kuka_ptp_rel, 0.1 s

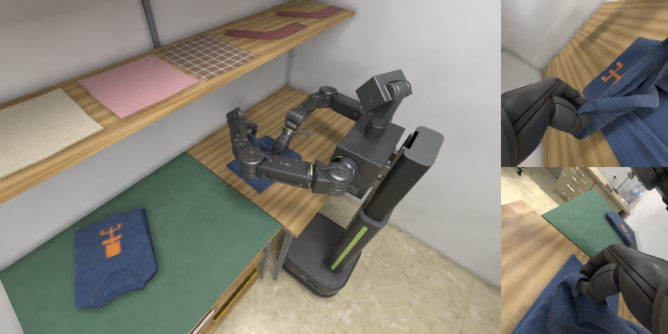R joints 82 23 -84 118 80 -60 9, 367 84 924, -1 0 -100, 7 100 0, 0, tips 13 35 103, 18 48 105, 3 48 105, -11 43 102, -24 43 92. L joints 90 30 -91 73 120 -67 -58, 568 70 924, 1 0 -100, 7 100 0, 1, tips 13 -35 102, 17 -49 105, 3 -49 105, -11 -44 103, -24 -45 91. Torso joints 650. Base. Camera -12 816 1766, 40 -52 -75, -77 -63 2

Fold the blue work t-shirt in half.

R: PTP_REL {A1 -0.17, A2 -1.38, A3 -0.32, A4 -1.15, A5 -0.57, A6 0.17, A7 0.29}
L: PTP_REL {A1 0.04, A2 0.79, A3 -0.51, A4 0.00, A5 0.55, A6 -0.02, A7 -0.99}
L: GRIP(0.4)
SET_torso({t1 -1.2})
